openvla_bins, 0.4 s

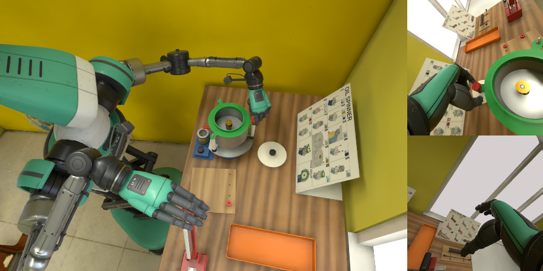R -45 152 563, 53 58 62, 76 1 -65, 96, tips 15 -12 123, 21 106 124, 4 106 125, -13 107 122, -28 104 102. L 207 -73 1061, 8 49 87, -25 -83 50, 19, tips 15 -25 124, 14 -75 126, 7 -43 73, -10 -40 66, -21 -39 59. Base. Camera 1129, -8 -50 -86

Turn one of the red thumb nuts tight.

128 128 128 128 128 128 255 128 128 128 128 128 128 128 128 128 128 128 128 128 128 128 126 147 117 129 129 129 39 128 128 128 129 130 127 127 127 128 128 128 128 128 128 128 128 128 128
